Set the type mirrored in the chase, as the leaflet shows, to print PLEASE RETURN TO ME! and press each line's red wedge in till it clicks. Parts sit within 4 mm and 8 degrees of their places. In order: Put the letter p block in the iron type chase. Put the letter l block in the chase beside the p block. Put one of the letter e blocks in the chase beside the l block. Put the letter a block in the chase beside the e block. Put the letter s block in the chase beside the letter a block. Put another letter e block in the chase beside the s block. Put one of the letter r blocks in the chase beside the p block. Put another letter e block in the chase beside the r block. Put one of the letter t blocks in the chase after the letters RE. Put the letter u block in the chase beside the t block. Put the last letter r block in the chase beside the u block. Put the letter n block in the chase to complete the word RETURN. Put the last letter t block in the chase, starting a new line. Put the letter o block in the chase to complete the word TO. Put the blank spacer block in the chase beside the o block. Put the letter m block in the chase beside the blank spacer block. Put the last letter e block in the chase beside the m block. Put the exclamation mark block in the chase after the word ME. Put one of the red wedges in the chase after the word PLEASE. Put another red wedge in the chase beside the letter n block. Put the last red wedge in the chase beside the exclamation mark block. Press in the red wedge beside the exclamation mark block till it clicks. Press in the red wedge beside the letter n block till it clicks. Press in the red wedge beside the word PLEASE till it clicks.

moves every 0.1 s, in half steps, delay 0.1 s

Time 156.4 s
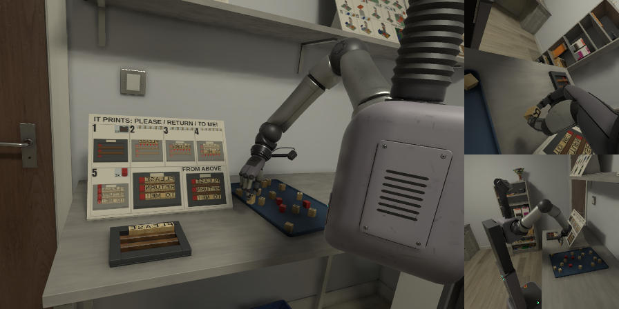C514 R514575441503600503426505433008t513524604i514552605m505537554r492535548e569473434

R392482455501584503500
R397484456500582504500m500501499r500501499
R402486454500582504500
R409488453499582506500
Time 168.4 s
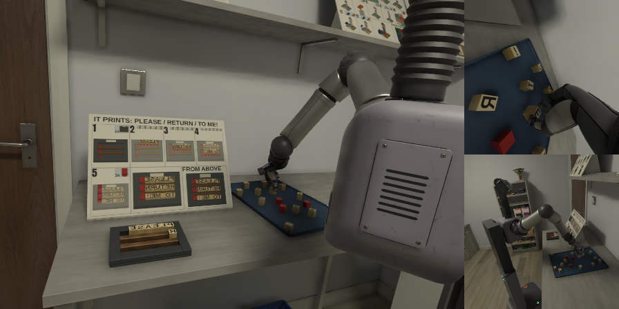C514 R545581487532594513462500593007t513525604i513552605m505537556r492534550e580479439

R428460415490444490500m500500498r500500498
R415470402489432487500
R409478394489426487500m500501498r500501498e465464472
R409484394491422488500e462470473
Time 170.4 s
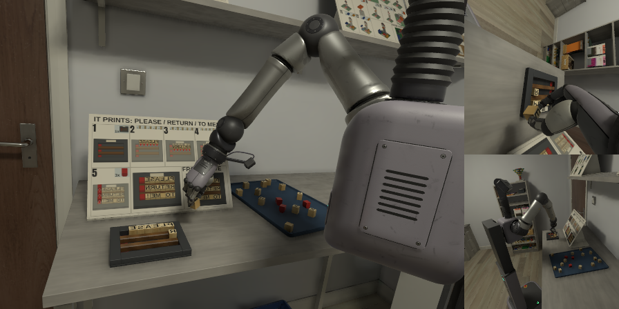C514 R481573416475590535462524411008t513525604i513552605m505538552r492536547e544469420

R455510453494422499500e452538504
R458512457494422499500
R462516461494426499500
R466520466495434497500
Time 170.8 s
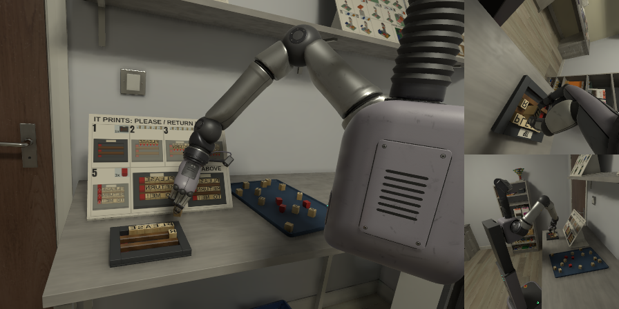C514 R473575408463592516508520402008t513525604i513552605m505538552r492536547e535476421

R474526472495446497500
R480528478495458497500
R487522486498474499500
R495512493500486500500
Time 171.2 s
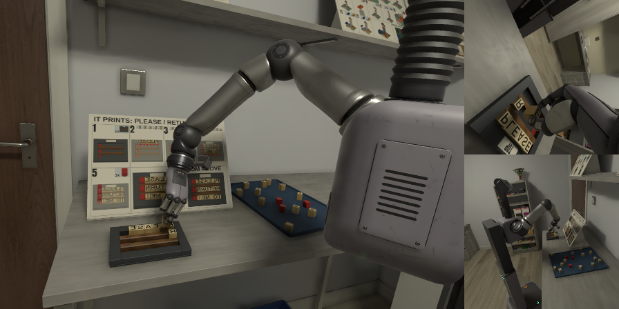C514 R469580403462593503535517408008t513525604i513552605m505538552r492536547e528484420

R499504497
hold
hold
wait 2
R499508497
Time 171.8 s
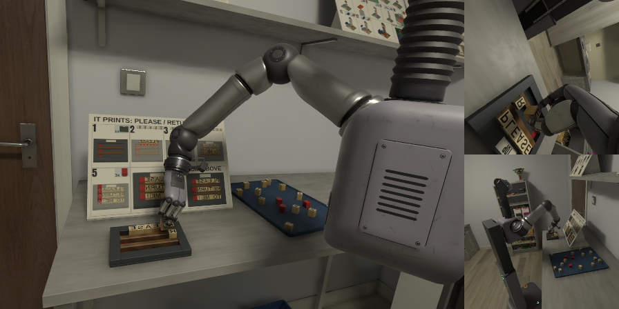C514 R469581403462592502537518409008t513525604i513552605m505538552r492536547e528485420

R500518496497500501500
R500522496
R499520497
R499516497
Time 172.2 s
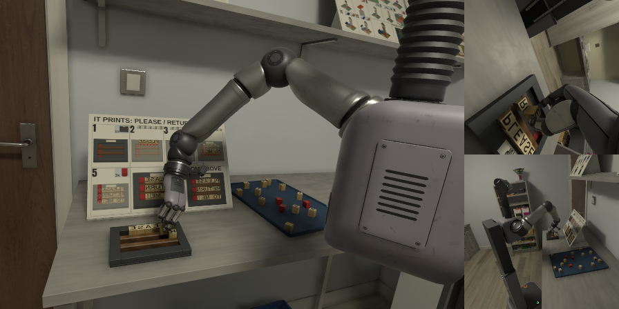C514 R469584403462592501537516409008t513525604i513552605m505538552r492536547e527487421

R502512496
R503510495496500498500
R504508497493500496500
R502510501485500494500
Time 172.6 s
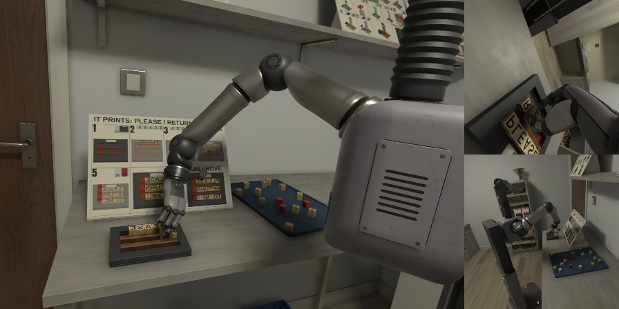C514 R469586403463593499538514408008t513525604i513552605m505538552r492536547e526490422

R502512505478500490500
R501512507478500490500
R502510505483500493500
R501504503490500497500
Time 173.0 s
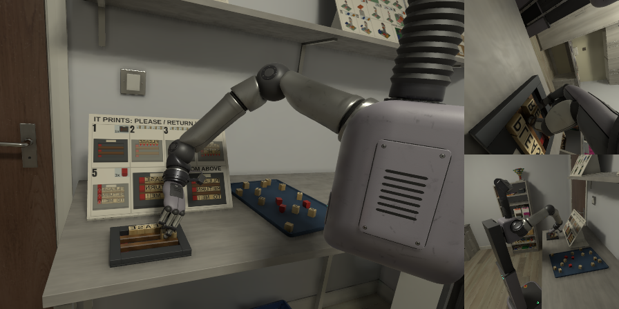C514 R469589404468594488538501408008t513525604i513552605m505538552r492536547e526496425

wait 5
R500500496
hold
hold
Rt500505499i500495499
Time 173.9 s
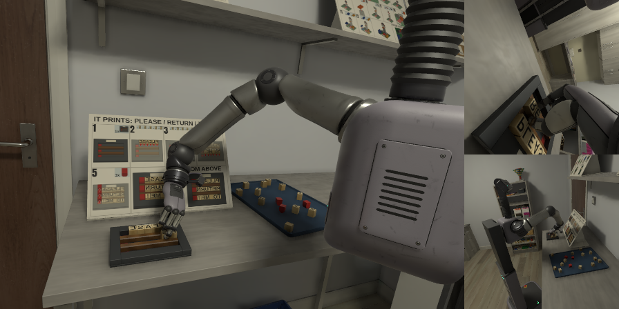C514 R469589404468594486538499408008t513525604i513552605m505538552r492536547e526497426

Rt500501500i500500501
Rt500498500i500501500
R499500497t500497500i500503500
Rt500497500
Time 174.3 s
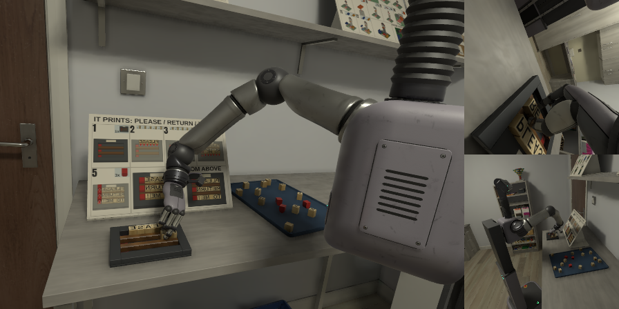C514 R469589404468594486538499408011t512522604i513554605m505538552r492536547e526497426

Ri500503500
hold
Ri500502500
Rt501498500
Ri501502500
hold
Rt501498500
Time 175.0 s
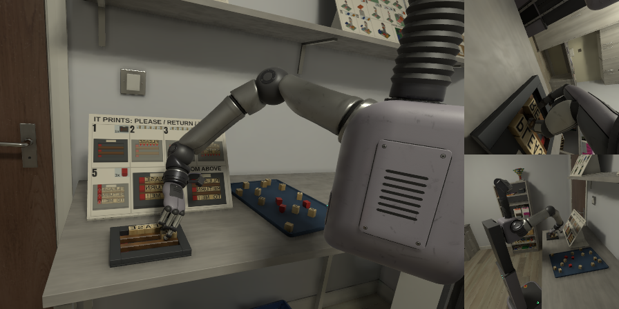C514 R469589403468594486538499408013t513521604i513557605m505538552r492536547e526497426

R501496498i500501500
R501492498t500497500
R500484500
R501474498i500499500
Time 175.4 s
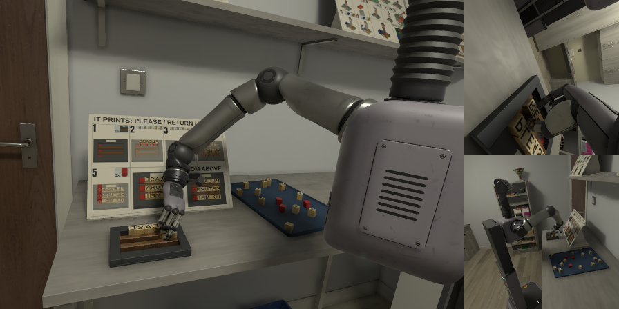C514 R469588404468594486538499408015t513519604i514558605m505538552r492536547e526497426

R519464508499506497500t500500501e518464501
R549458527499514493500t500502500i499500500m500499502r500499502
R584458550501524489500t500502500i499501500m500499505r500499504
R610462571501532485500t500501500i499502500r500499504
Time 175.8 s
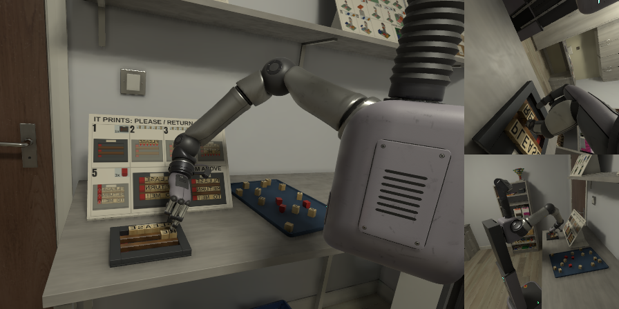C514 R476581408470595488531498405014t513520604i513557605m505537554r492535549e532489428

R620468585500538484500m500500505r500499505
R620472597499538486500m500500505r500499504e604458536
R616476606499538486500m500500502r500499504e599468531
R609480614499538488500m500500502r500500502e591478524
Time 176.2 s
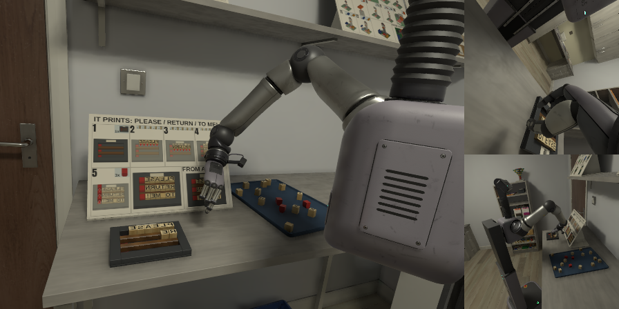C514 R497576425476597494508496400015t513520604i513559605m506537560r492534554e551480435

R603482621499538488500m500500502e583490522
R597486627500536491500e574500519
R590488633502534492500e562510520
R584490639501534494500e551522523
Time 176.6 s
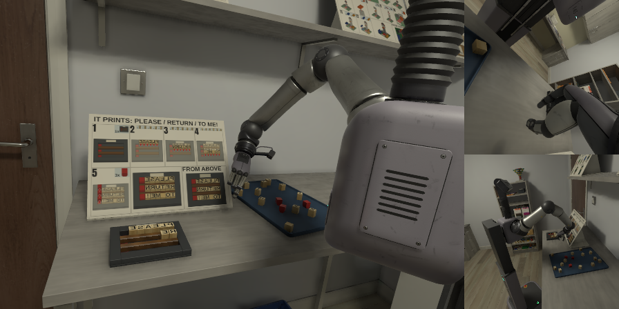C514 R515574448480598499485496401015t513520604i513559605m506536562r492534555e565480439

R578492642503532495500e540532526
R574496645503532495500e530544528
R568502639505530496500e519554528
R559506630505526498500
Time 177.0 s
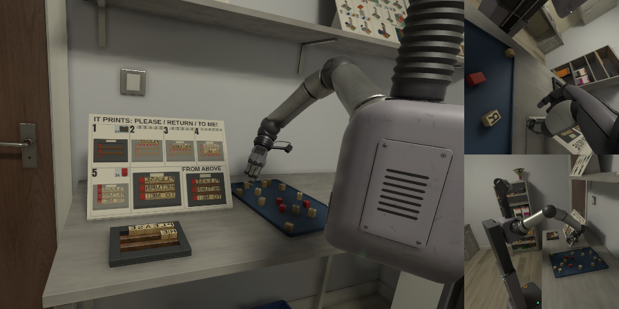C514 R528573473483599503466497406015t513520604i513559605m506536562r492534555e571487444

R547510612505522498500
R537516588505516498500
R525516559504512497500
R512512532503506499500
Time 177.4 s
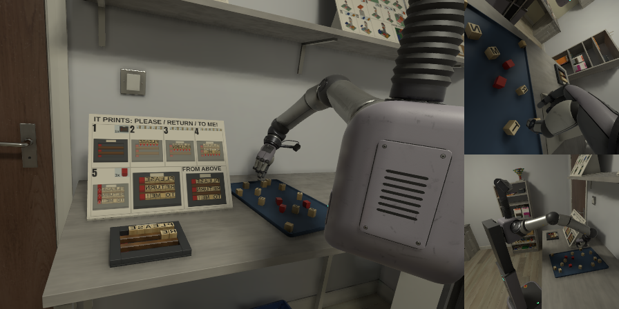C514 R536576490484599507456499410015t513520604i513559605m506536562r492534555e571498448

hold
hold
hold
hold
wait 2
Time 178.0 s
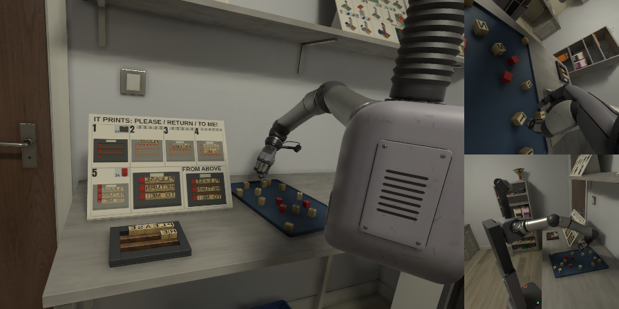C514 R536576492485598508455500411015t513520604i513559605m506536562r492534555e571500448

R497518501500502500500t500498500i500501500
R494538503
R493552505
R492552502
R493540501
